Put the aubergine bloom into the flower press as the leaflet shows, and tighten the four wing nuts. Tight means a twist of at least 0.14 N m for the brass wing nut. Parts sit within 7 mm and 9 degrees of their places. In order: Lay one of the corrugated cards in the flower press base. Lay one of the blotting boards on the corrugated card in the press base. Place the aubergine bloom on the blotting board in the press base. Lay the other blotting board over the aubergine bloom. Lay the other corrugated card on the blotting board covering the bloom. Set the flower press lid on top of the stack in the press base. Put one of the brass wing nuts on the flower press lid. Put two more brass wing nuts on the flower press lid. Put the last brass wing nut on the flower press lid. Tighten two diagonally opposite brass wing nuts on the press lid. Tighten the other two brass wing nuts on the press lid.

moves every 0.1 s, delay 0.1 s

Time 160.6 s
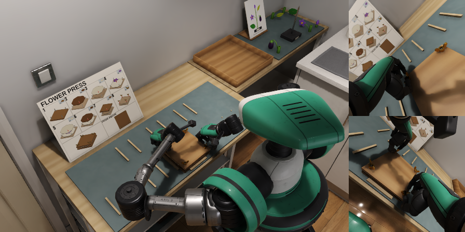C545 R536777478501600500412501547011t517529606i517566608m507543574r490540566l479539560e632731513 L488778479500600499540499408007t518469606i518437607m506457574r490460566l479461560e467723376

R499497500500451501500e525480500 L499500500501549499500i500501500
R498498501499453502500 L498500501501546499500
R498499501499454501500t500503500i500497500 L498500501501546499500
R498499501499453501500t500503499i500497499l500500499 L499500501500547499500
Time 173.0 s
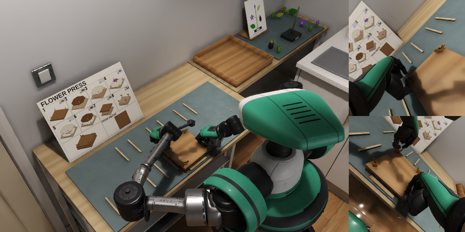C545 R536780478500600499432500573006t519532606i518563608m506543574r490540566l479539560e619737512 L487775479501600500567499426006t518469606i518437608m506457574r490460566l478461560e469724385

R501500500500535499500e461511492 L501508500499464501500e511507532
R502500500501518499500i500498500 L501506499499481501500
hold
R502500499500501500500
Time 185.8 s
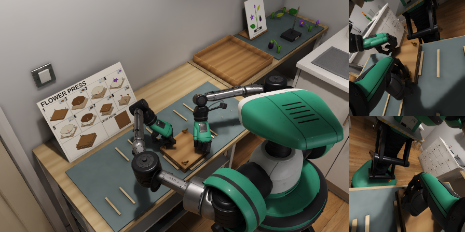C545 R534780478501600500489500401007t516531606i518562608m506543574r490540566l478539559e618725515 L487776480499600500400499497011t517472606i518434607m506457574r490460566l478461560e473723399

R502499501499561500500t502500500 L501498499501438499500t500498500i500501500
R502499500499557501500 L501498499501443499500
R502499499500552501500t502500500 L501498499501448499500t501494498i501506498m500500498r500500498l500500499
R501499499500548501500 L501499499501452500500t500499500i500501500m499500500r500500499l501500500e494485470
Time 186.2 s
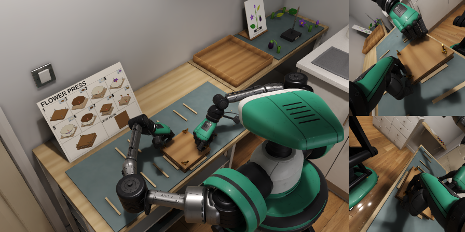C545 R535781478501600500420501440007t517531606i518563608m506543574r490540566l478539559e634722514 L487775480500600499434499425009t517470606i518435607m506457574r490460566l478461560e467721380

R501499499500546501500t502500500 L501499499501455500500t501495498i501505498m500500499r500500499l501500499
R501499499500544501500 L502499499501456500500t500501501i500500501m500500501r500500501l500500501e498493487
R501499499500545501500 L502500499500455500500t500499499i500504499m501500500r499500500l500500499e500513492
R501499500500550500500 L501500500500450500500t499502501i499498501m500500501r500500501l500500501e503527502
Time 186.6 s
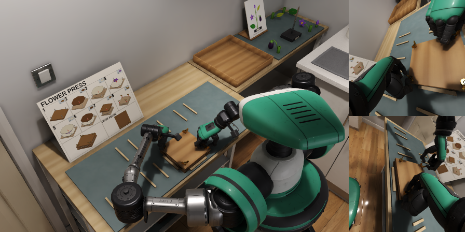C545 R536781478501600499400501498007t518531606i518563608m506543574r490540566l478539559e636724514 L488775479500600500491500400004t518467606i518439607m506457573r490460566l479461559e466719374

R500499500500556500500 L499498500500444500500t500502501
R500499500501560500500 L499498500500440501500
R501499500501561500500 L500499501500439501500
R501499500501553500500t499500500 L501504501500447501500e512510542
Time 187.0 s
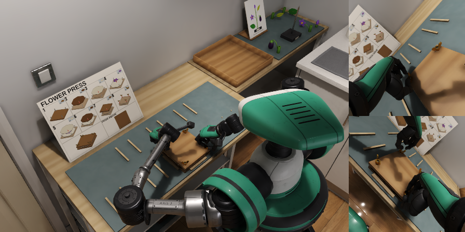C545 R536780478501600499427501569007t519531606i518563608m506543574r490540566l478539559e619733513 L487775479501600500562499422006t518469607i518437607m506457574r490460566l479461560e469727383

R501499499501541500500e457515490 L501509500499459501500e511505535
R501499499501523499500 L500507499499477501500e507501521
L501503499499491501500
hold
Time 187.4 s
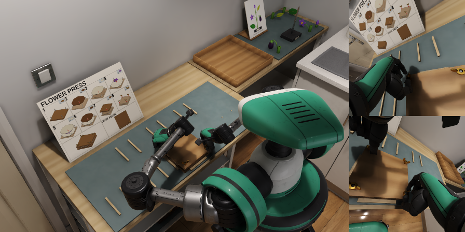C545 R536780478500600500468500595007t518531606i518563608m506543574r490540566l478539559e607737511 L488778479501600501592500460007t518469607i518437607m506457574r490460566l479461560e472728392

hold
Ri500499499
R501499500500493501500t500497500i500502499 L500501500500507500500
R501498500500480501500i500503499 L500503500499520500500
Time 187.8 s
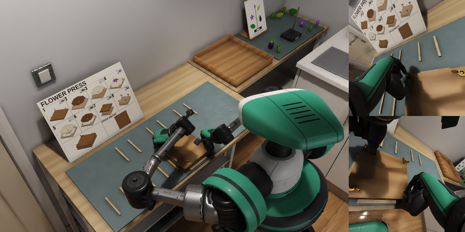C545 R536780478501600500467500595008t518531606i518563608m506543574r490540566l478539559e608737511 L488778479500600500592500460007t518469607i518437607m506457574r490460566l479461560e471728392

R500495500500463501500e538479511 L500504499499536500500
R499491500500449500500e553471511 L500502499499550500500
R499490501501443500500e558470507 L499501500500556499500
R500492500500444501500i500500501 L499500500501556499500e493487468
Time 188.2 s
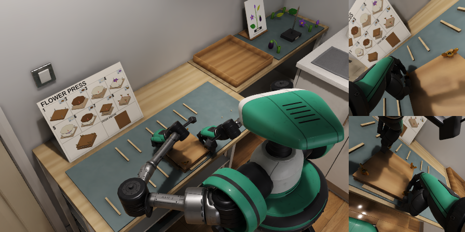C545 R536778478501600500423501564012t518528606i518566607m506543574r490540566l478539559e626727514 L488779479500600498558499418007t518469607i518437608m506457574r490460566l479461560e468725379

R499496500500447501500 L499500500501552499500i500501500
R499497501500451501500e527482498 L499499501501549499500t498500499
R498498501499453501500 L499499501500547498500
R498498501499454501500t500503500i500497500 L498499501500546498500t498499500
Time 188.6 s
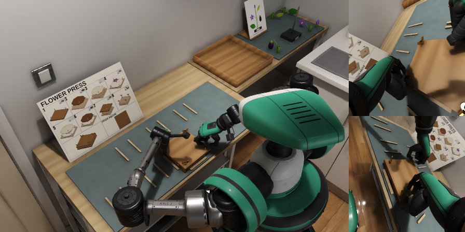C545 R536777478501600501400501498012t518528606i518566608m506543574r490540566l478539559e637720514 L488779480499600499490499400007t518469606i518437608m506457574r490460566l479461560e466722375

R498499500499454501500t500504499i500496499r500500499 L499499501501546499500t499499500
R499500500499453501500t499500500i500499500r500501500 L499500501501547499500
R498500499500450500500t500500499i501498499r500501500 L500500501500550499500e508507535
R498500499500444500500t500505498i501493497m500500498r500500498l501500498 L500499502499557499500
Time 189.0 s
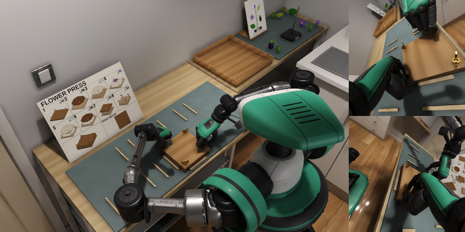C545 R535777478500600500421500438008t517530606i518563608m506543574r490540566l478539559e632720515 L487779480499600500433499426006t518468606i518437608m506457574r490460566l479461560e468725383

R499499499500439500500t500501500i500499500m500500501r500499500l501500500 L501498502499562499500
R500500499499436501500t500504499i500496499m500500499r500500499l500500499e447506500 L501499501499563498500
R500500498500436501500t500498502i499503502m500500501r500500501l500500501 L501499500499563499500
R500500498500436500500t500498501r500500501l500500501 L501499500499564499500e537488559
